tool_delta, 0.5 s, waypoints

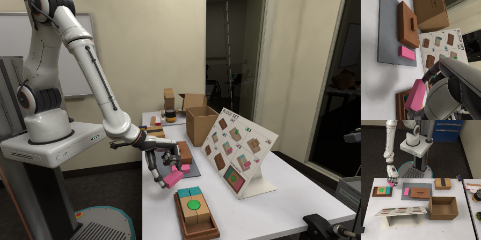R -53 445 590, 39 87 -31, 60 2 80, 56, tips 21 15 177, 21 120 178, 9 64 89, -14 60 80, -31 59 72. Camera 1295, -1 34 94, 100 4 0

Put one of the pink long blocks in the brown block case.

R366439572534502562485t501519498i502481498m500500500r499500500l501500500
